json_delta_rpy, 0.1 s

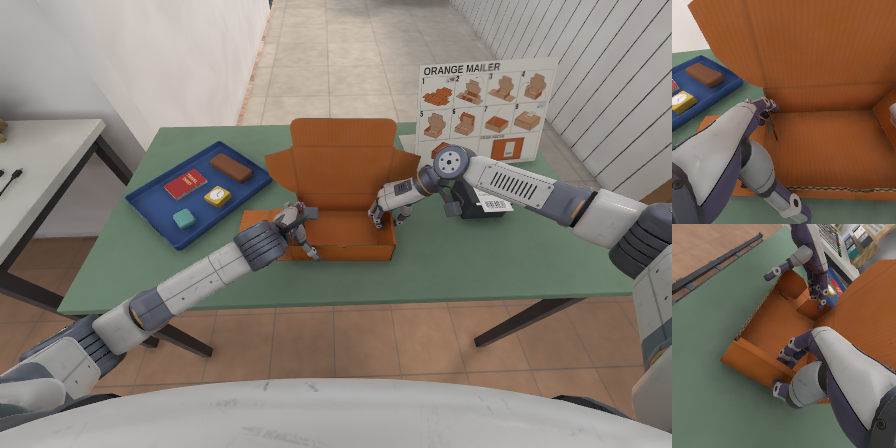R 530 -132 834, 0 3 -100, 2 100 3, 16, tips 15 32 123, 23 63 124, 6 64 124, -10 43 57, -22 42 52. L 501 65 831, 16 -47 -87, -94 -33 0, 96, tips 14 28 113, 25 -125 112, 1 -125 113, -12 -118 115, -28 -115 95. Base. Head 0 55. Camera 121 0 1404, 58 0 -81, 0 -100 0

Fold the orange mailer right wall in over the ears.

{"right": {"position": {"x": 0.0, "y": -1.0, "z": -0.2}, "grip": 0.00, "thumb": {"thumb_x": -0.1, "thumb_y": 1.0, "thumb_z": -0.2}}}
